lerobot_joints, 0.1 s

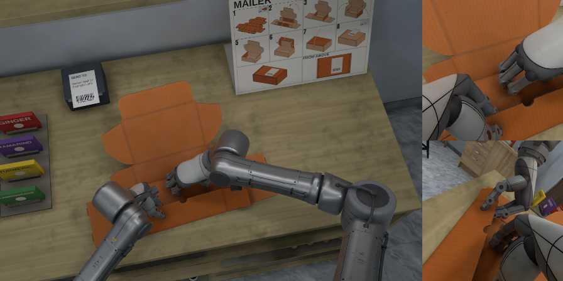R joints 51 46 -66 100 86 -50 -37, 590 -97 18, 2 1 -100, 1 100 1, 66, tips 12 10 134, 24 92 135, 6 92 135, -11 94 131. L joints 27 13 -37 107 30 -97 72, 537 -1 31, -40 -42 -81, -88 -8 48, 0, tips 17 -37 132, 22 -51 134, 6 -50 133, -11 -49 130. Torso joints 755. Base. Camera 162 -68 1298, 40 -8 -91, -20 -98 0
{"right_j1.pos": 51.5, "right_j2.pos": 45.7, "right_j3.pos": -66.1, "right_j4.pos": 99.8, "right_j5.pos": 86.0, "right_j6.pos": -50.2, "right_j7.pos": -36.6, "right_grip.pos": 63, "right_thumb_x.pos": 12.0, "right_thumb_y.pos": 10.4, "right_thumb_z.pos": 133.9, "right_index_x.pos": 24.3, "right_index_y.pos": 91.7, "right_index_z.pos": 135.2, "right_middle_x.pos": 6.2, "right_middle_y.pos": 92.5, "right_middle_z.pos": 135.1, "right_ring_x.pos": -11.3, "right_ring_y.pos": 94.1, "right_ring_z.pos": 131.4, "left_j1.pos": 26.7, "left_j2.pos": 12.7, "left_j3.pos": -37.0, "left_j4.pos": 107.4, "left_j5.pos": 29.9, "left_j6.pos": -96.6, "left_j7.pos": 71.5, "left_grip.pos": 0, "left_thumb_x.pos": 16.6, "left_thumb_y.pos": -37.3, "left_thumb_z.pos": 132.1, "left_index_x.pos": 22.2, "left_index_y.pos": -51.4, "left_index_z.pos": 133.8, "left_middle_x.pos": 6.4, "left_middle_y.pos": -50.1, "left_middle_z.pos": 133.2, "left_ring_x.pos": -11.3, "left_ring_y.pos": -48.9, "left_ring_z.pos": 130.4, "t1.pos": 755.1, "forward.pos": 0.0, "left.pos": 0.0, "turn_left.pos": 0.0}

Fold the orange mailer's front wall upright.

{"right_j1.pos": 51.1, "right_j2.pos": 45.3, "right_j3.pos": -66.3, "right_j4.pos": 98.8, "right_j5.pos": 86.3, "right_j6.pos": -50.1, "right_j7.pos": -37.5, "right_grip.pos": 65, "right_thumb_x.pos": 12.0, "right_thumb_y.pos": 10.0, "right_thumb_z.pos": 134.3, "right_index_x.pos": 24.3, "right_index_y.pos": 91.7, "right_index_z.pos": 135.5, "right_middle_x.pos": 6.1, "right_middle_y.pos": 93.3, "right_middle_z.pos": 135.6, "right_ring_x.pos": -11.2, "right_ring_y.pos": 93.9, "right_ring_z.pos": 131.4, "left_j1.pos": 26.1, "left_j2.pos": 12.8, "left_j3.pos": -38.1, "left_j4.pos": 107.2, "left_j5.pos": 28.3, "left_j6.pos": -95.5, "left_j7.pos": 71.5, "left_grip.pos": 0, "left_thumb_x.pos": 19.3, "left_thumb_y.pos": -64.5, "left_thumb_z.pos": 121.3, "left_index_x.pos": 20.6, "left_index_y.pos": -37.6, "left_index_z.pos": 126.7, "left_middle_x.pos": 5.6, "left_middle_y.pos": -45.0, "left_middle_z.pos": 130.5, "left_ring_x.pos": -11.1, "left_ring_y.pos": -46.6, "left_ring_z.pos": 129.3, "t1.pos": 753.5, "forward.pos": 0.0, "left.pos": 0.0, "turn_left.pos": 0.0}
